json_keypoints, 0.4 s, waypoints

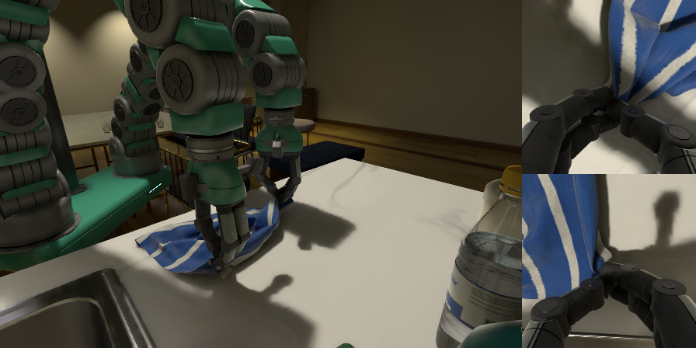R 570 -368 962, 1 -1 -100, 85 -53 1, 0, tips 0 -2 146, 12 0 145, -12 7 147. L 632 -153 964, 2 0 -100, -100 -2 -2, 0, tips 0 6 144, 12 -4 147, -12 3 143. Camera 693 -691 1211, -17 92 -35, 98 18 -2
{"right": {"points": [568.9, -367.2, 1082.1, 561.5, -362.9, 962.0, 578.4, -373.5, 962.2], "thumb": [0.0, -2.1, 145.6], "index": [11.5, 0.1, 144.6], "middle": [-11.5, 6.9, 147.3]}, "left": {"points": [630.0, -152.5, 1083.9, 621.8, -152.9, 963.7, 641.8, -152.5, 964.0], "thumb": [0.0, 6.5, 144.0], "index": [11.5, -4.5, 147.0], "middle": [-11.5, 3.1, 143.3]}}

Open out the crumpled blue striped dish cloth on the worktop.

{"right": {"points": [565.1, -364.9, 1086.0, 557.6, -360.5, 965.9, 574.6, -371.1, 966.1], "thumb": [0.0, 22.8, 129.8], "index": [11.5, -13.9, 137.1], "middle": [-11.5, -14.7, 135.8]}, "left": {"points": [627.4, -150.5, 1087.7, 619.2, -150.6, 967.6, 639.2, -150.6, 967.9], "thumb": [0.0, -13.9, 131.8], "index": [11.5, 15.7, 136.2], "middle": [-11.5, 14.1, 136.7]}}
